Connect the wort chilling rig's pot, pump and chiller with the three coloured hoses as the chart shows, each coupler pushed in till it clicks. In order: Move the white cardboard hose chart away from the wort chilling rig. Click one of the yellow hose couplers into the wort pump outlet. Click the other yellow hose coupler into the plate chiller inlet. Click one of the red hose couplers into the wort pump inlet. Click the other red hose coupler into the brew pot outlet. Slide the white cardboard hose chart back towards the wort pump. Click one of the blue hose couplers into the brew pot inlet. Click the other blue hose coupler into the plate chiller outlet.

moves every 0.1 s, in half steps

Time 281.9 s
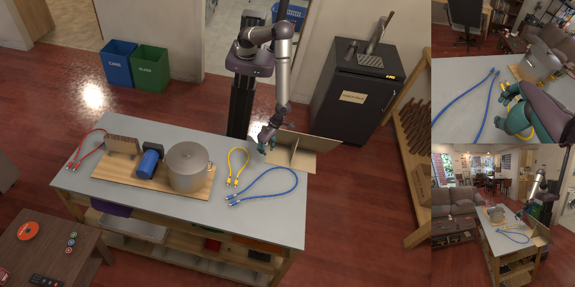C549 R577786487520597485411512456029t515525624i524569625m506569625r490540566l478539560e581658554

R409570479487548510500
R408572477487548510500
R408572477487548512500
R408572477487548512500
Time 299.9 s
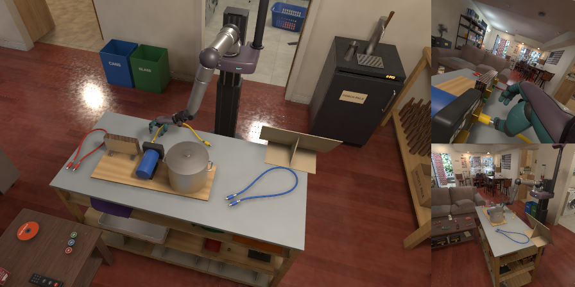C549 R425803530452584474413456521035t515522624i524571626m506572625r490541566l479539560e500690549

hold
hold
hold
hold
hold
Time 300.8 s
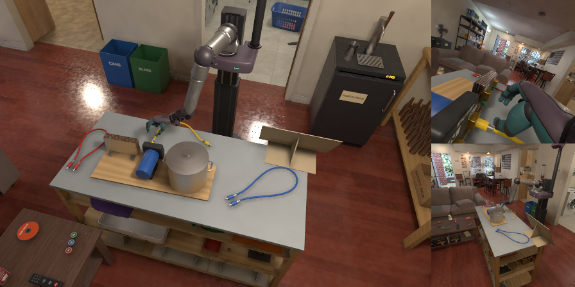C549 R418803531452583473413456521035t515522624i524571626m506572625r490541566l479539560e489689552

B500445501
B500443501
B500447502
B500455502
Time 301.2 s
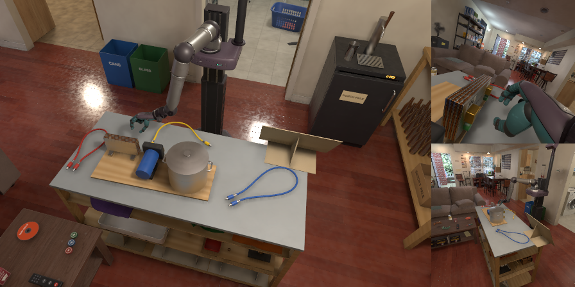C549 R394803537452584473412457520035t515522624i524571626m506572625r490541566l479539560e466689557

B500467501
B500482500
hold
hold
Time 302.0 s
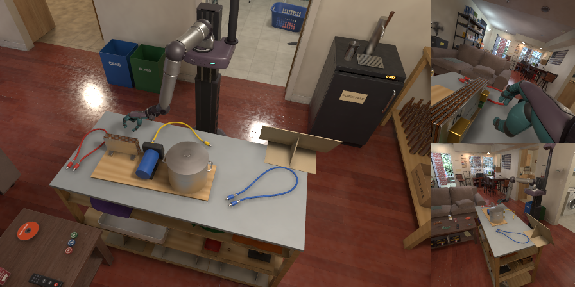C549 R386803539452584473412456520035t515522624i524571626m506572625r490541566l479539560e458689559

hold
hold
R532500505501490497500
R564502509502480493500
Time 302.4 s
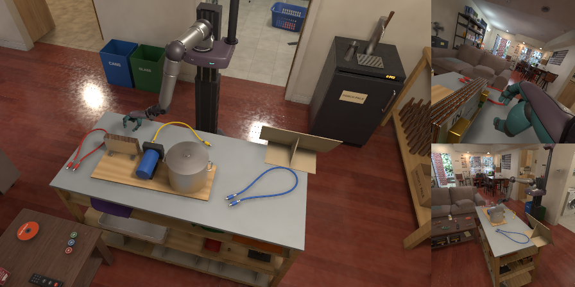C549 R387803539453584472412457519035t515522624i524571626m506572625r490541566l479539560e458689559

R599504513505468490500
R621504513504462488500
R632506513505458485500
R637508515505458485500
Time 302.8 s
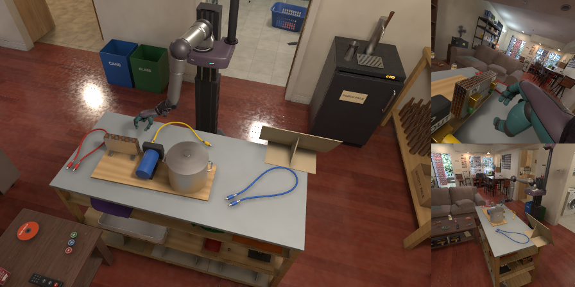C549 R406804540464587466407462500035t515522624i524571626m506572625r490541566l479539560e465685558

R637508515505458485500
R637508515505456485500
R634508514505456485500
R636508514505456485500
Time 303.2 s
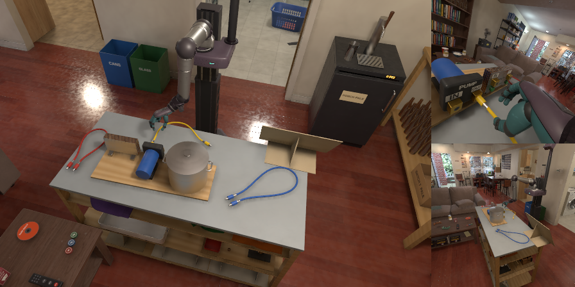C549 R429806542481591462408470475035t515522624i524571626m506572625r490541566l479539560e472683557

R636506514505456485500
R636506514504456483500
R635508512504456483500
R635508512504456483500
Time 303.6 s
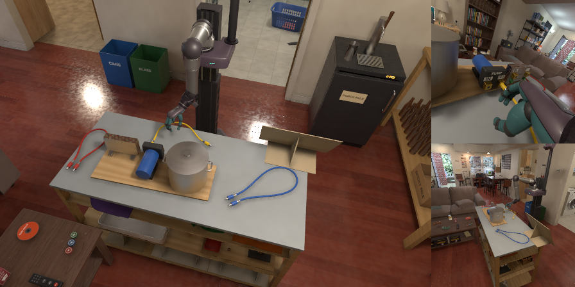C549 R453807544499593462415479452035t515522624i524571626m506572625r490541566l479539560e479682556

R635508512505456485500
R634508512505458485500
R629508512505458485500
R623508512505462485500
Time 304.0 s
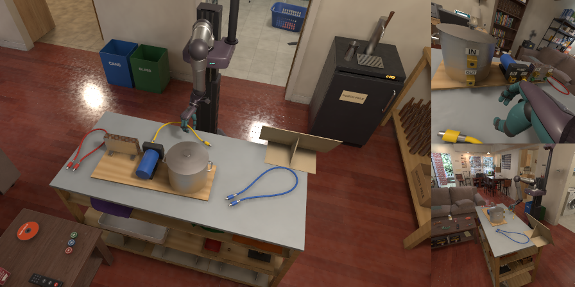C549 R477809545515593467428487432035t515522624i524571626m506572625r490541566l479539560e486683555

R601506510504466488500
R578504508503474490500
R545502506
hold
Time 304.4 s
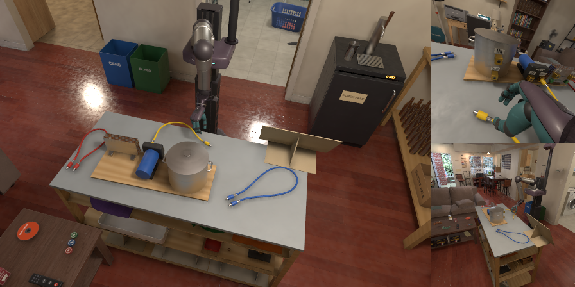C549 R492810546525593472440493421035t515522624i524571626m506572625r490541566l479539560e491683555

hold
R501498502
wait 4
R496498501
hold
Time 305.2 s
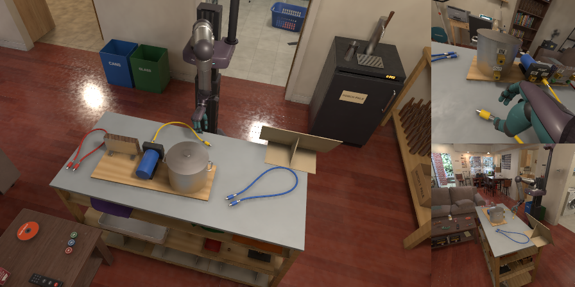C549 R493810546526592472440493420035t515522624i524571626m506572625r490541566l479539560e492683555

hold
hold
R506520493
R513540484
R521556477e521554494
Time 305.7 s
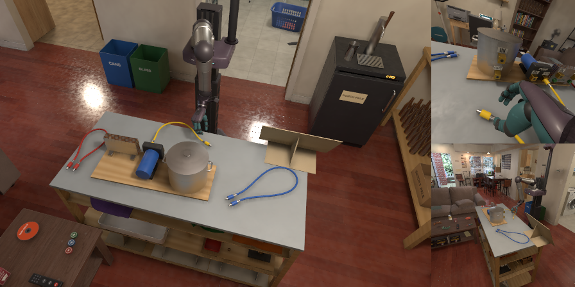C549 R494813545526592472440493420035t515522624i524571626m506572625r490541566l479539560e492686555

R522560474
R521560477
R518558480
R512552487
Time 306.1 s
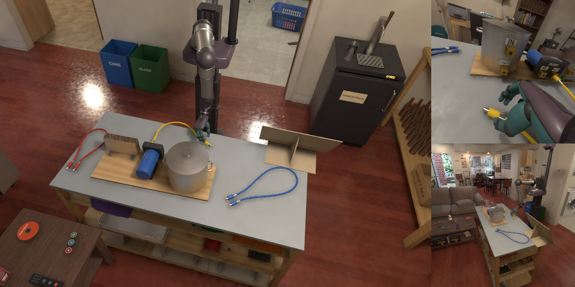C549 R497823540526592472440493420035t515522624i524571626m506572625r490541566l479539560e495695554

R508546493
R504538499
R500530500
R499518503
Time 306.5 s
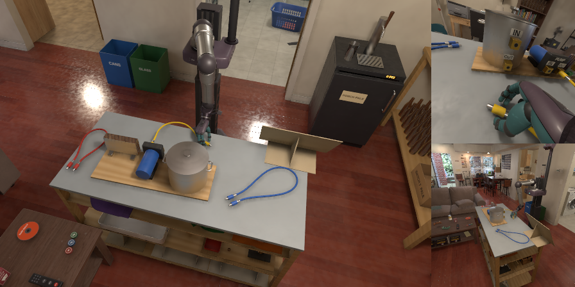C549 R498830539526592472440493420035t515522624i524571626m506572625r490541566l479539560e496702554

hold
hold
hold
Rt500504500i500494500m500495500
hold
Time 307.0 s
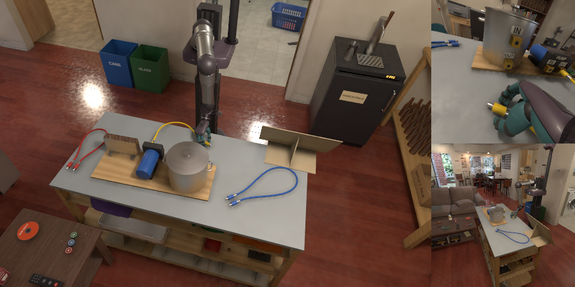C549 R498831539526592472440493420033t515522624i524570626m506571625r490541566l479539560e496703554

Ri500494500m500495500
Rt500503500i500494500m500495500
Rt500503500i500494500m500495500
Rt500503500i500494500m500495500
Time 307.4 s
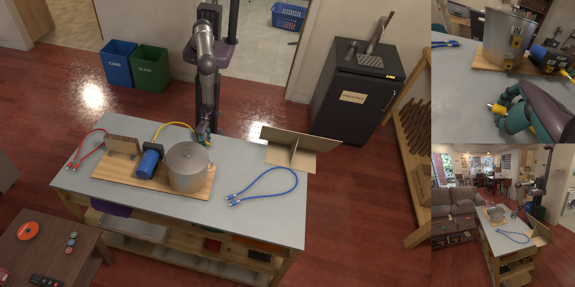C549 R498831539526592472440493420022t515527624i524562626m506565625r490541566l479539560e496703554

Rt500503500i500494500m500495500
Rt500499500i500499499m500495500
Rm500495500
R501500502t500502500i499497499m500499500
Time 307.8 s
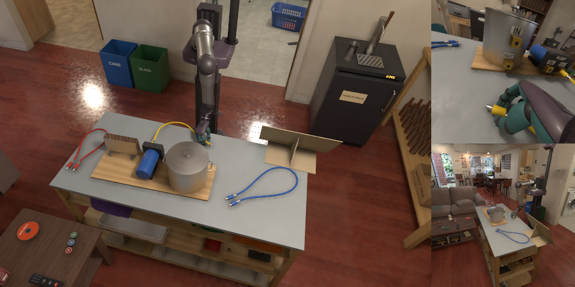C549 R498831539526592472440493420019t515526624i524560625m507560626r490541566l479539560e496703554

Rt501515497i499491498m499496498r500500498l500500499
Rt502526492i498486496m499491495r500500497l500500497
Rt503532487i497483494m499486493l501500497
Rr500500497
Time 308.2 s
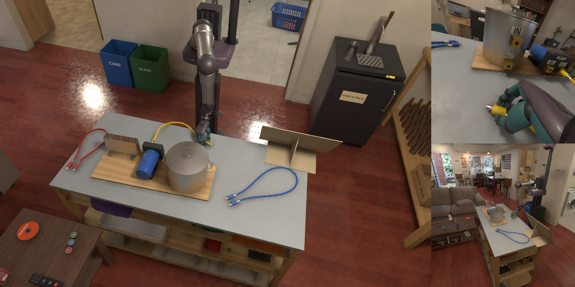C549 R499831539526592472440493420015t515529624i525558626m506560625r490541564l479539557e496703554

Rt502524492i497486495m499489495r500500497l501501497
Rt503525491i496485494
Rt503528490i496484494m499487494r500500497
Rt504531487i496482492m499486493r500500497l500500498
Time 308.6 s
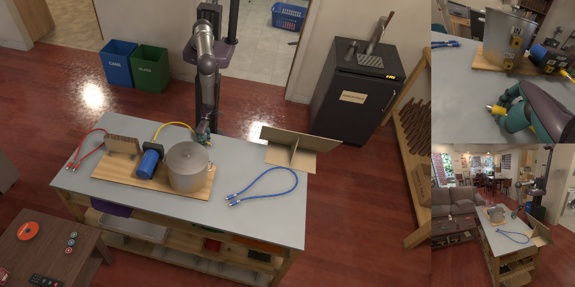C549 R499831539526592472440493420015t515529624i524558626m506560625r490541561l479540555e496703554

Rl500500498
Rr500501497l500500498
Rt504531488l500501498
R498490501
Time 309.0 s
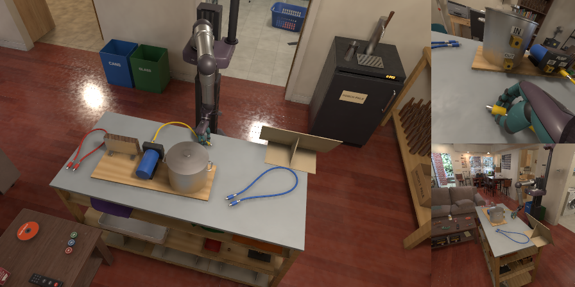C549 R499831539526592472440493420014t515529624i525557626m506559625r490541558l479540552e496703554

R496470501r499501499
R477454502500506500500t504528489i495484493m500488494r499501499l500501499
R446444504501518497500t504523492i496487495m500491496
R410448505502530495500r500501499
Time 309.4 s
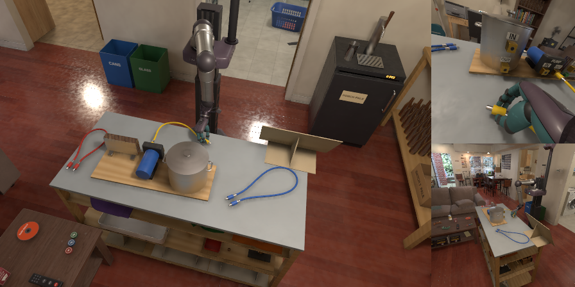C549 R495825539525592472437493422015t515529624i523557626m506559625r490542556l478542551e494697554

R382454505502538493500
R367462505503542492500
R363464506503544490500e414454512
R360466505503546490500e412450517
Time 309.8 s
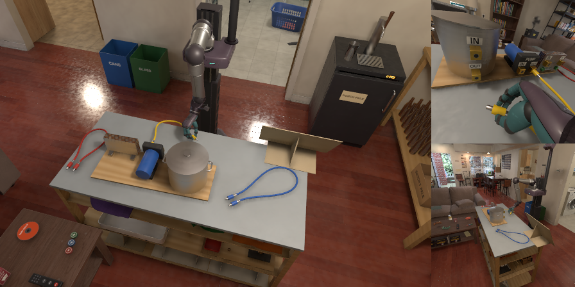C549 R475818540523592467421498439015t515529624i524558626m506560625r490543556l478542551e479688555

R359466508503546492500e416450522
R358466506503546492500e420450527
R358464506503546492500e426448531
R360464505503546492500e429448534
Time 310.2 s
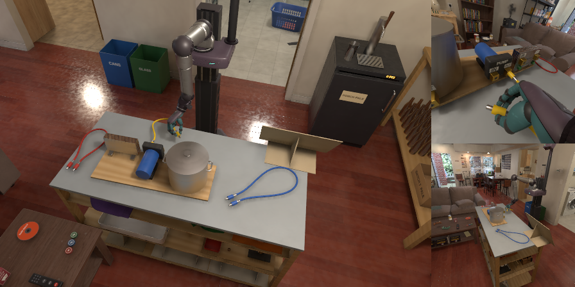C549 R451813541518591463408503462015t515529624i524558626m506560625r490543556l478542551e466680559

R361466507503548492500
R360474505503548492500
R360482503503546492500t503524492i497485494
R359494501503546492500t503522493
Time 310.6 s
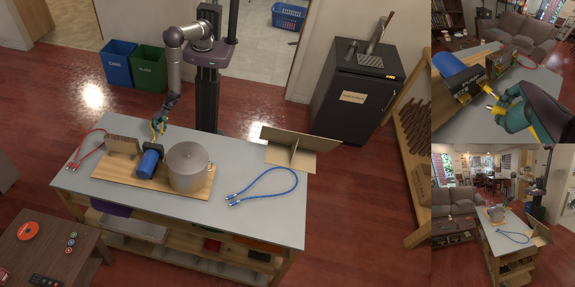C549 R427808541512591461401508489015t515529624i524558626m506560625r490543556l478542551e455673565

R359506501505546492500t504525491i497484493m499490495
R369514495503544492500t504529489i496483492m499488494
R385514487504538494500t505532487i496482492m499487494
R416512477502526495500
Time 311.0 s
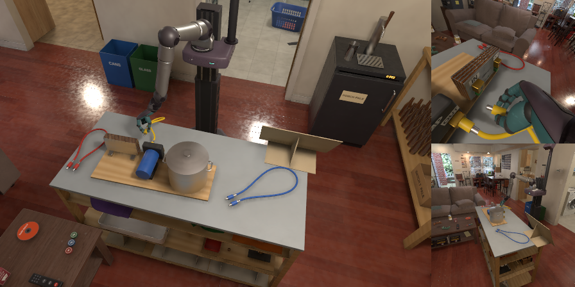C549 R404810541506592461402513514014t515529624i524557625m506559625r490543556l478542551e450675566

R450510470501514497500
R477508475i494482492
R492504484t504528489i494484493m500489495
Rt503523492i495486494m501492496
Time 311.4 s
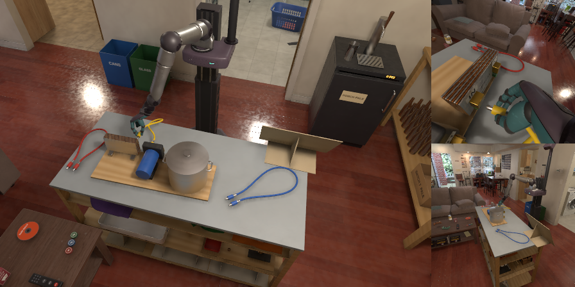C549 R398812536505592461403514520014t515529624i524557625m505559625r490543556l478542551e453680564

R500498500
hold
hold
hold
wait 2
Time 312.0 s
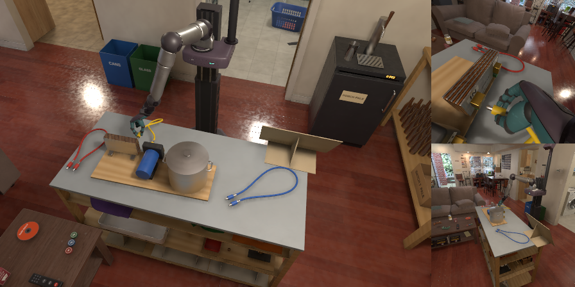C549 R398812536505592461403514520014t515529624i524557625m507559625r490543556l478542551e453680563

hold
R497498499498506501500
R494498496496512501500
R493500494
R495500491
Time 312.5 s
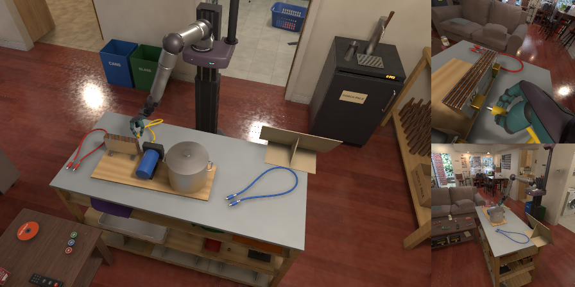C549 R397812535503591459404514525014t515529624i524557625m507559625r490543556l478542551e456681562

R496498491
R498498488
R498498488
R498498488
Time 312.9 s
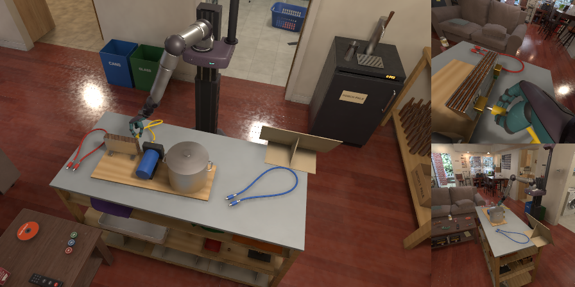C549 R396812533502591459404514525014t515529624i524557626m507559625r490543556l478542551e458682561

hold
Rt505524492i497484494
Rt506527490i497483493m499490496
Rt506530488i496482492m499489495
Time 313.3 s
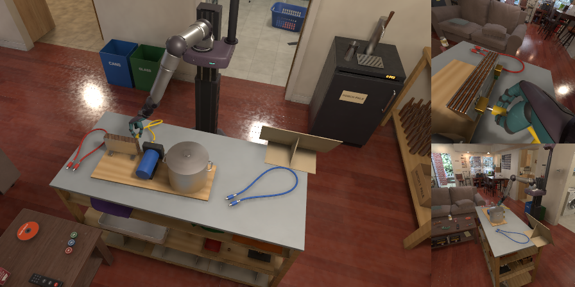C549 R396812533502591459404514526014t515529624i524557626m507559625r490543556l478542551e459683560

Rt506531487i495481491m498488494
hold
Rm499489495
hold
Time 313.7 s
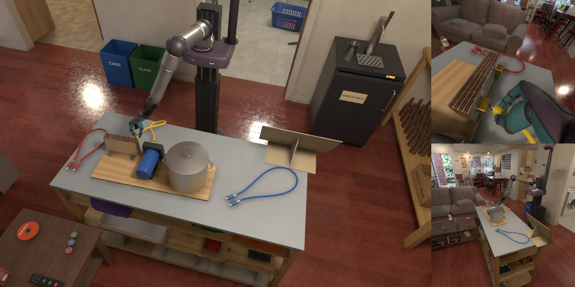C549 R396812532502591459404514525014t516529624i516558625m505557624r490543556l478542551e459683560

hold
hold
Rt503531488m500492497
R500498506
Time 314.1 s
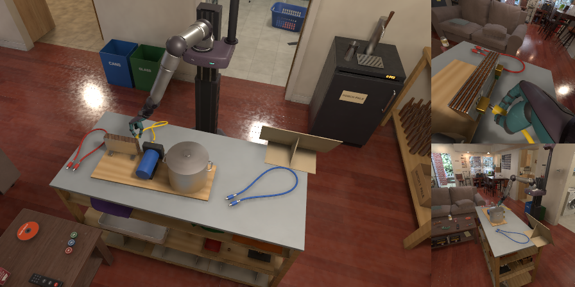C549 R396812532502591459404514525014t516529624i517558625m506557624r490543556l478542551e459683560

R502498512
R502498516t502531487
R503498518
R501498514
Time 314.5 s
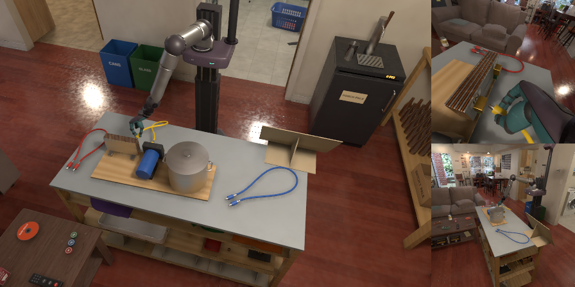C549 R397812534502591459404514525014t516529624i517558625m505557625r490543556l478542551e457682561

Rt501531488i503479491
hold
hold
hold
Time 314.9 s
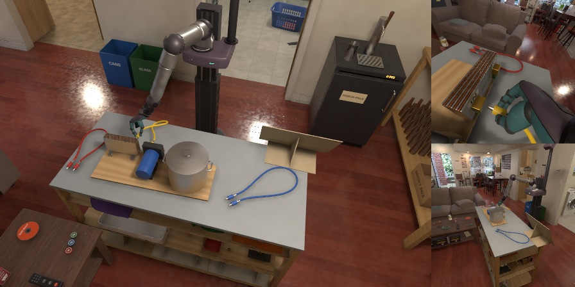C549 R397812535502591459404514525014t514529624i520558626m506558625r490543556l478542551e456681562

Rt502530488i500480492m499489495
Rt501524491i500484493m500492496
Rt502522493i499487495m500493496
Rt504520494i497497500m500485494
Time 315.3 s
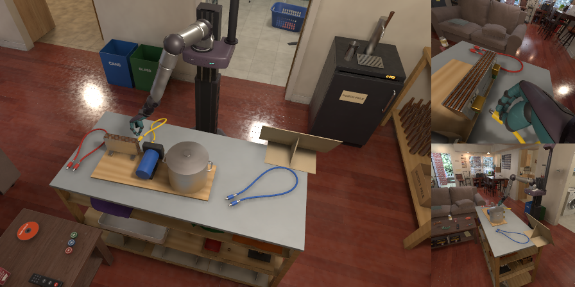C549 R397812535502591459404514525000t512543620i523546621m506554623r490543556l478542551e456681562

R500498500502496499500t505512496i498495499m499492497
R498496494504488499500t503493505i501503503m500500503r500498510l501497509
R495496493504488499500t502495504m500498502
Rt502497503
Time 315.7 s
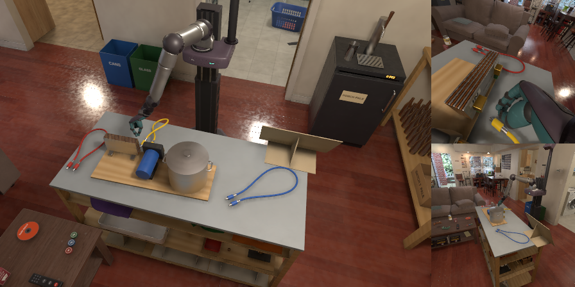C549 R396811534505592461403514521000t514540623i524550625m506553626r490540563l479539557e455681562

Rt501503501
Rt501507498i499496499m500496498
R504502505502502499500t502509497i499496498m500496497r500500499l500501499
R512508508508508499500t501500498i500504500m500503499
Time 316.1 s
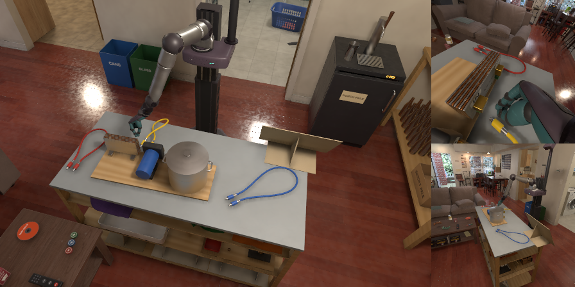C549 R396811534505592461403514520000t515542624i524549625m506550625r490541566l479539559e455681562

R522516513516516498500t500488500i501514501m500515500r500499500l500501500
R535520512523522499500t500481501i501518501m501516500l500500501
R540518508526526501500i500517500m500517501r500500501
R542514503526526501500e696652490
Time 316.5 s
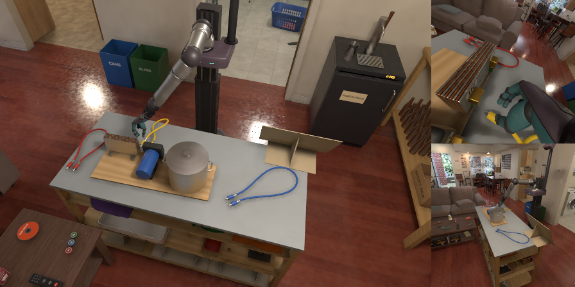C549 R401816537503596472406513532025t515526624i525566626m507566625r490540566l479539560e483696554

R537510503524526501500t500496500
R529512508522522502500
R519510510518516502500
hold
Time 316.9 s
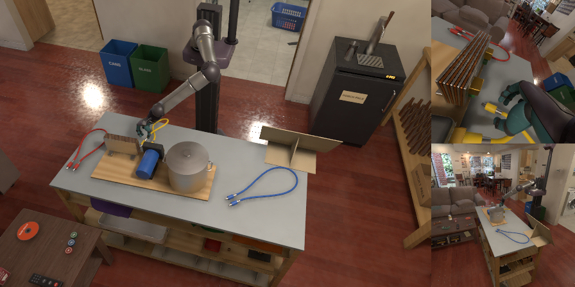C549 R406818538500599484411507546034t515523624i524571626m506571626r490540566l479539560e501714555

R504502505504504500500
hold
hold
hold
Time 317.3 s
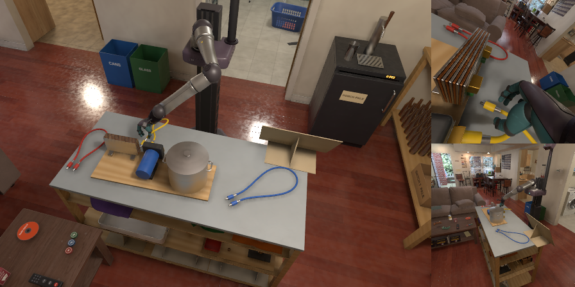C549 R407818538500599486412506547034t515522624i524571626m506571626r490540566l479539560e502715556

R487514494500496500500
R479528489500492500500
R473536487499492498500
R479538489499492498500
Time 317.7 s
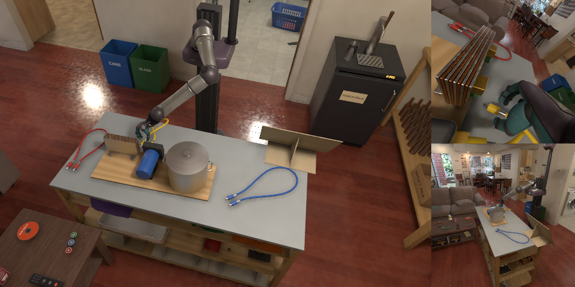C549 R404823536500599487411506544034t515522624i524571626m506571626r490540566l479539560e499718556

R486536492
R493534498
R496526501
R498520501
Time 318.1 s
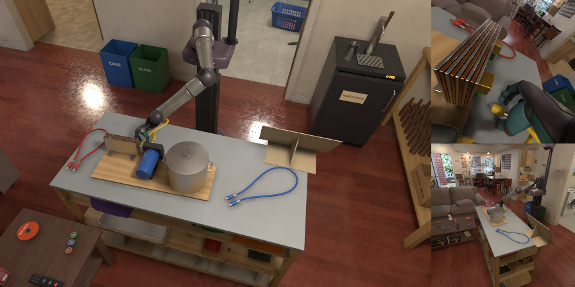C549 R403828535501599486410507543034t515522624i524571626m506571626r490540566l479539560e496722556

hold
R501506502
hold
hold
hold
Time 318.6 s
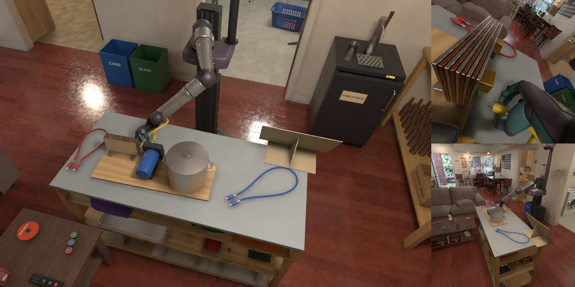C549 R403829535501599486410507543034t515522624i524571626m506571626r490540566l479539560e495724557

Rt500506500i500494500m500494500
hold
Ri500494500m500494500
Rt500505500i500494500m500494500
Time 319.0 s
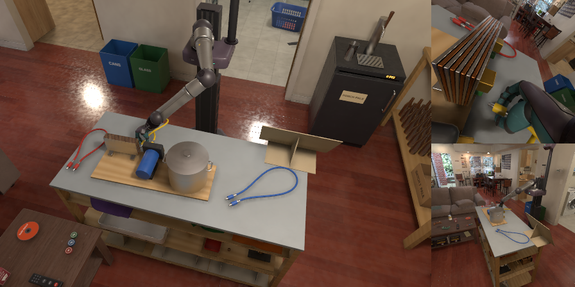C549 R403829535501599486410507543022t515528624i524565626m506565626r490540566l479539560e495724557

Rt500504500i500494500m500494500
Rt500504500i500494500m500494500
Rt500501499i499498499m500498499
Rt501513496i498494498m500494497r500500499l500500499
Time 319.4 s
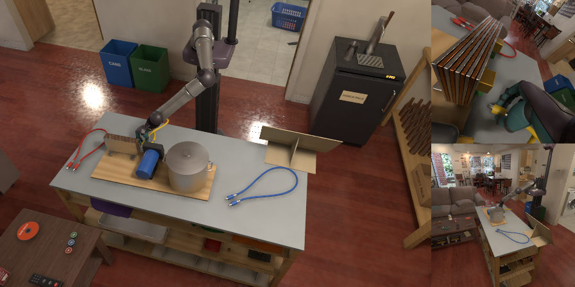C549 R403829535501599486410507543018t515529625i524561626m507561626r490540566l479539560e495724557

Rt502525491i498489496m499490495r500500497l500500497
Rt504532487i498485494m499486493l501500497
Rr500500497
Ri497484494m499485493r500500497l501501498
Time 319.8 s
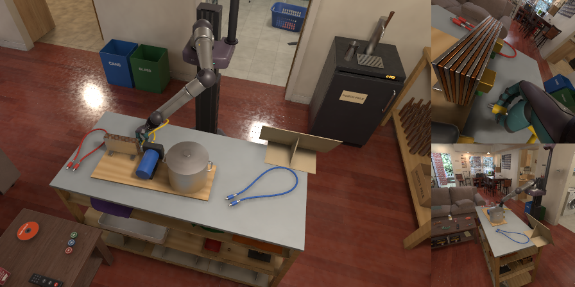C549 R403829535501599486410507543014t515532624i525560625m507561625r490540563l479539557e495724557

Rl501500498
Rr500500497l500500498
Ri497485494r500500497l500500498
hold
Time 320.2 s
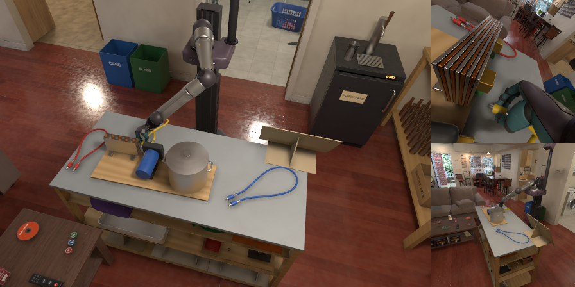C549 R403829535501599486410507543014t515532624i524560625m506561625r490540559l479540554e496724557

Rr500501497l500501498
hold
hold
R498484501r499501499l500501498
R499466503498498501500
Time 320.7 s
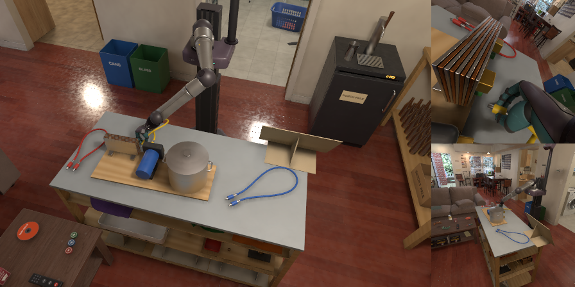C549 R403828535501599486410507543014t515532624i524560625m506561625r490541557l478541552e496723556

R497448508492496501500
R493440516484490502500r500502499
R489442526477486501500
R485452534471484503500
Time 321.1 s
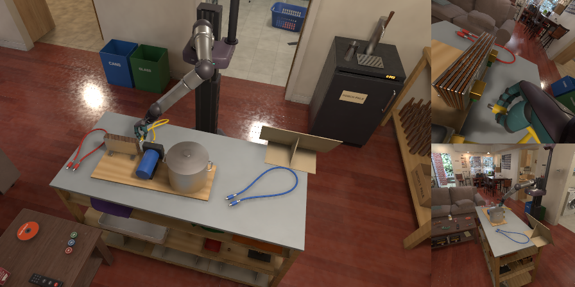C549 R402819537501597477407510537014t515532624i524560625m506561625r490543556l478542551e493709554

R486460536471484503500
R487460528472484505500
R487458510474484504500
R487464490474484504500
